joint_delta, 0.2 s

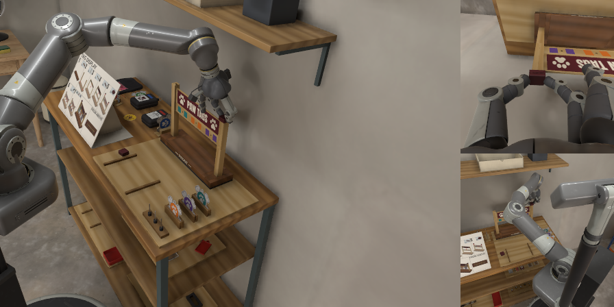R joints -18 61 -88 88 -80 -86 68, 655 -342 312, 33 -19 -92, 42 91 -4, 26, tips 0 -26 176, 30 94 177, 0 23 178, -30 93 176. Torso joints 830. Base. Camera -377 -841 937, 75 33 -57, 47 -88 10

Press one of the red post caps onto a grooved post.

R526488522473494470528485t500511497i500500500m500483494r500500500
